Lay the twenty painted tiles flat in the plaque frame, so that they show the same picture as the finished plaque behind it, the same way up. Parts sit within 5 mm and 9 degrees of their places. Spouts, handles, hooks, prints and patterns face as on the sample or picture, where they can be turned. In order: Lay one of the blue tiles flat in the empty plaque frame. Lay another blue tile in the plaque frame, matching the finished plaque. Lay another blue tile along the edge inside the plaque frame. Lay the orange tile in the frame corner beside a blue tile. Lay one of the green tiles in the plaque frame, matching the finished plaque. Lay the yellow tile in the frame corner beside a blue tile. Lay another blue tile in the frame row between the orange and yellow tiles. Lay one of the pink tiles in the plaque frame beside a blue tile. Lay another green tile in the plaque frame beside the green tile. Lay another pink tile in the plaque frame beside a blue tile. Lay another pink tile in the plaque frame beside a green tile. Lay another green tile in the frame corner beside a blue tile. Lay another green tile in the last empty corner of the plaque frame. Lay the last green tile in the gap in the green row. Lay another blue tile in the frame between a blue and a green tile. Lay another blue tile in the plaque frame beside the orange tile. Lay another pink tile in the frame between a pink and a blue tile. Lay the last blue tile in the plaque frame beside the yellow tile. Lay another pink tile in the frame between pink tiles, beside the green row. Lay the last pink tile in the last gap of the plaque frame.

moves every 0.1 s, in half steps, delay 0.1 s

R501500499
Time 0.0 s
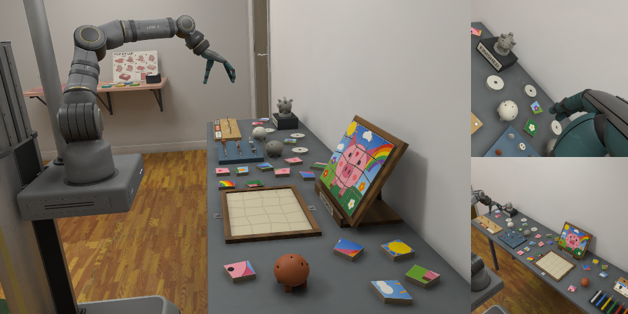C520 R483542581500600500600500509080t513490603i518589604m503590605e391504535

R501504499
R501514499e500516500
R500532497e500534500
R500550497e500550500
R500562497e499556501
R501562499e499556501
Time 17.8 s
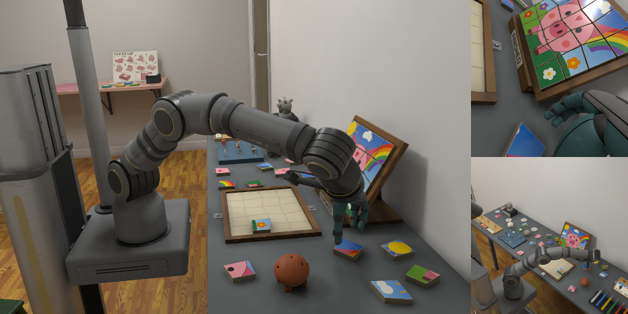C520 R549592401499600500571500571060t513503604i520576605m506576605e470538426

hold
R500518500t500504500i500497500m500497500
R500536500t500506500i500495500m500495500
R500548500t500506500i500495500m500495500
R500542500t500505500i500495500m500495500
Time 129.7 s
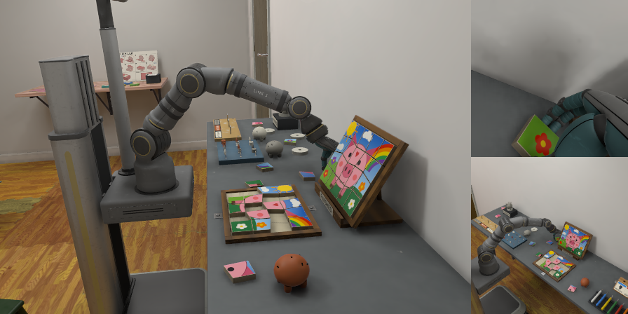C520 R567600491500600502588500453038t513513604i520564605m505565605e468533518

R500486500t501511498
R499472501m500493499
R496452504500502500500i500494499
R487442509500508500500
R463448528500526500500
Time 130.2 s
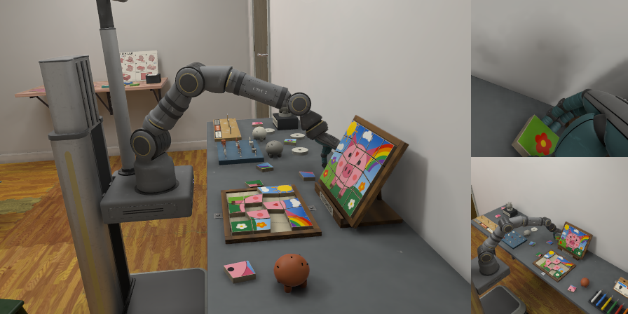C520 R567597491500600502588500453037t513514604i520564606m505565605e467532518

R436466545500544500500
R408484563499564501500
R393494566499576501500
R387498560500584500500
R389500548500586500500
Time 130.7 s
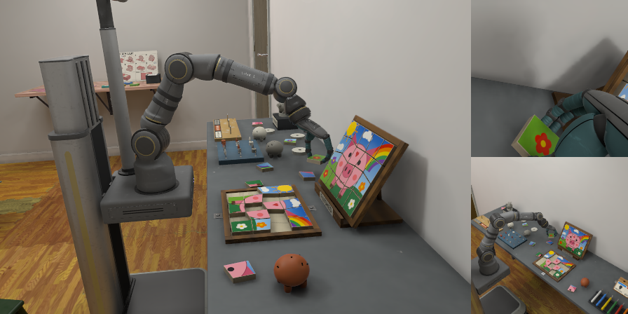C520 R553590501501600501569500427037t513514604i520564605m505564605e457524529

R392500534500586500500
R397500524500586503500
R402500512500588503500
R407500499500588503500
R411500486500588503500
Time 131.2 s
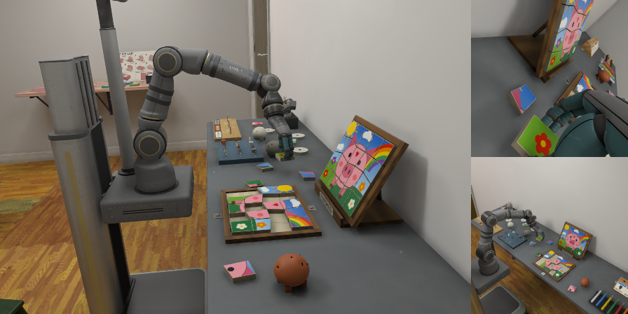C520 R531590509502600501513501401037t513514604i520564605m505564605e449520535

R416500474500586503500
R421500461500586503500
R426500449501586501500
R431500433501586501500
R435500421500586500500
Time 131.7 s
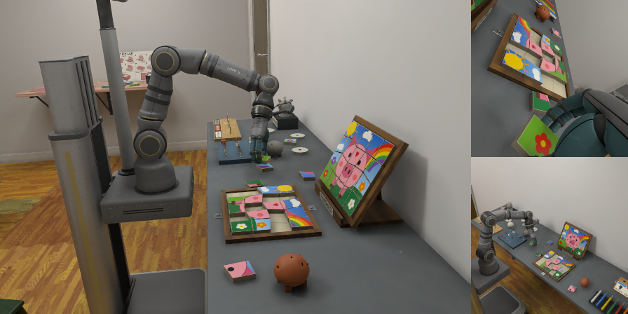C520 R513590504502600500451501413037t513514604i520564605m505564605e448519534

R440500408500586503500
R446500397499586501500
R451500385501586501500e544522457
R456502378500582500500
R462508385500570500500
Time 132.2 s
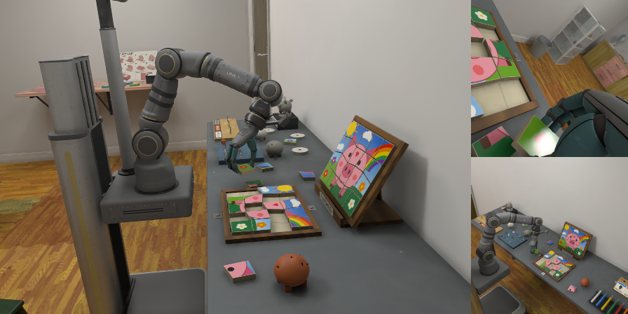C520 R500590484501600499409501459037t513514604i520564605m505564605e453522529

R474514404499554501500
R484522438499534501500
R494528467499518501500
R498522489
R500512497
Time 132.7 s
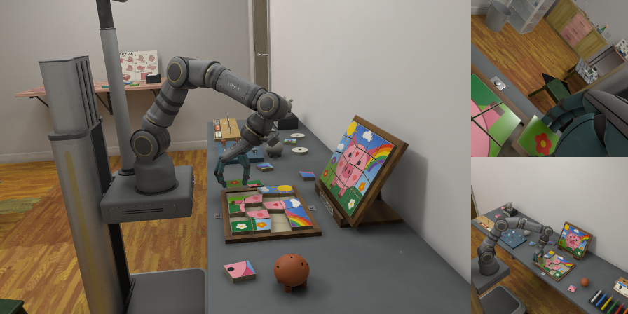C520 R494593466500600499400500496037t513514604i520564605m505564605e462528519

hold
hold
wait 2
R501502501
R501504501
R501508501
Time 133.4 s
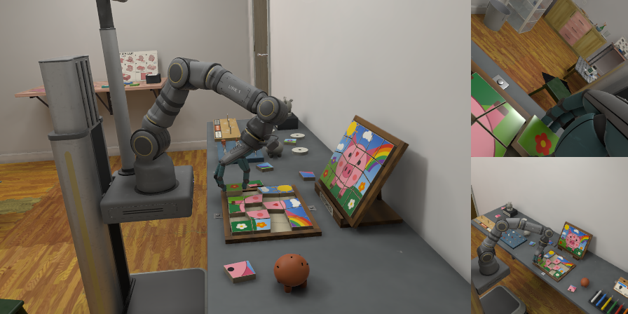C520 R494595466500600498400500497037t513514604i520564605m505564605e463528519

R501512501t502512498
R501516501
R501516501
R500512500
hold
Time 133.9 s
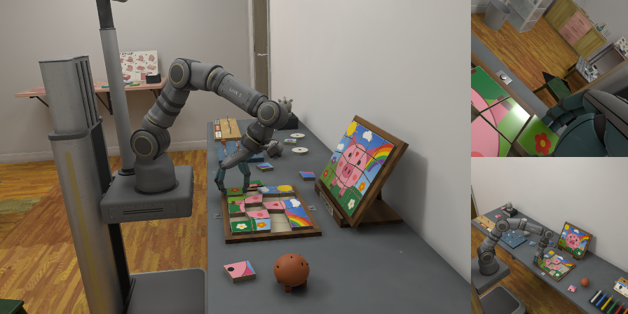C520 R494598466500600498400500497037t514514604i520564605m505564605e463529519

hold
hold
Rt500509499i499496499m500496499
R500500500501498499500t500503500i500498500m500499500
Rt500499500i500501500m500501500
R501498501t500499500i500501500m500501500
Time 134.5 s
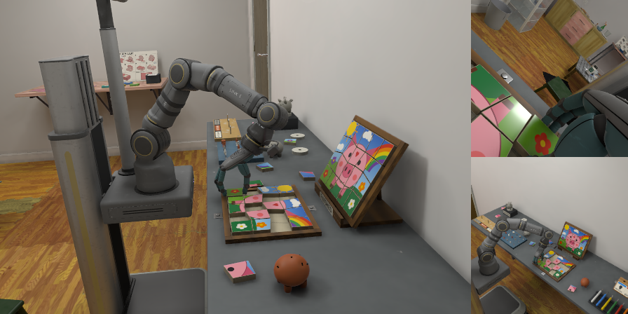C520 R494598466500600499400500496039t514513604i520564605m506565606e464529519

R501494501t500498500i500502500m500502500
R501490501t500498500i500503500m500503500
R500480500t500495500i500506500m500506500
R503470503500498500500t499494500i500507500m500507500
R515468519500492500500
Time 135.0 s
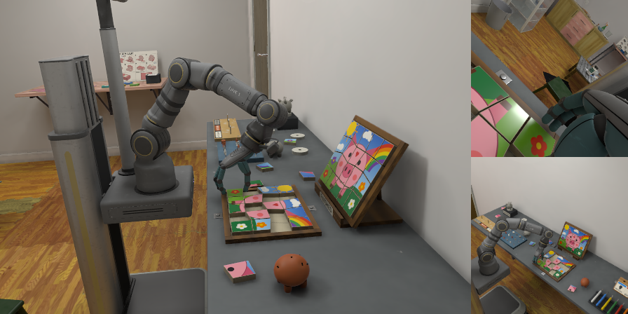C520 R494596466501600499400501496047t514509604i520569605m506569606e463528519

R531474539500484500500
R552486566499472501500
R567494582499466501500
R563498578500468500500
R547500560500476500500
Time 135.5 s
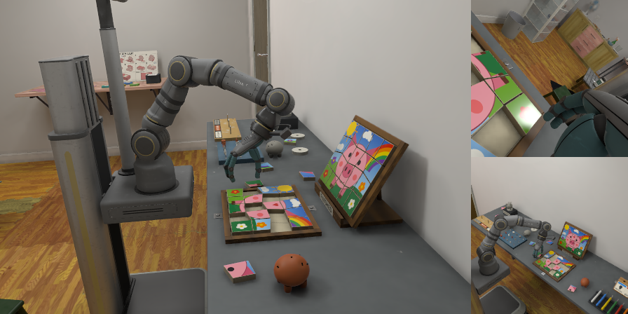C520 R503592477500600498402500480055t513506604i520573605m506573606e462527524

R524500532
R512500513500494500500
hold
hold
hold
R500512500t499502500i500498500m500497500
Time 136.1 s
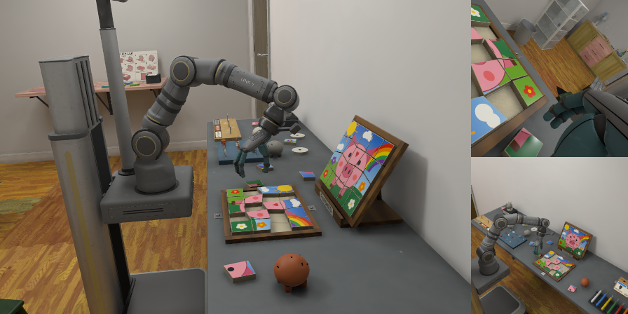C520 R508592483501600499404500472055t513506604i520573605m506573606e463527527

R500524500t500505500m500498500
R500536500t500502500m500498500
R500538500t500504500i500499500m500498500
R500532500t500499500m500499500
R500522500
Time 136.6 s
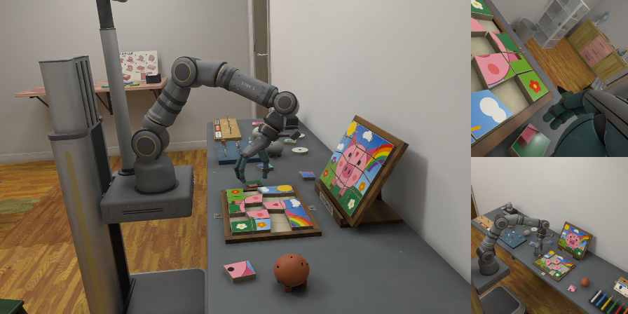C520 R508597483500600499404500472050t513509604i520571605m506571606e465528526

R500512500
hold
hold
hold
Rt500503500i500497500m500497500
Rt500505500i500495500m500495500
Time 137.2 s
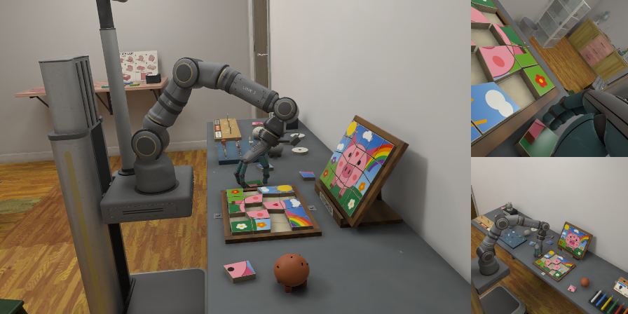C520 R508600483501600499404500472050t513508604i520571605m506570606e465529526

Rm500495500
Rt500505500i500495500m500495500
Rt500504500i500495500m500494500
Rt500499500i500495500m500499500
Ri500495500
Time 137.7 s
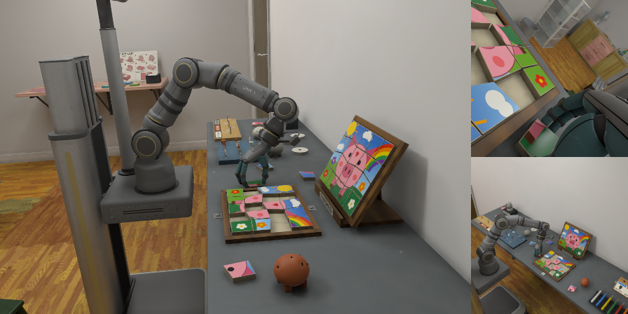C520 R508600483501600499404500472039t513512605i520564605m506564606e465529526

Rt500503500i500499500m500497499
Rt500509499i500498499m500495498
Rt500512499m500494499
R500498500t500510499i499497499m500496499
R500486500m500495499
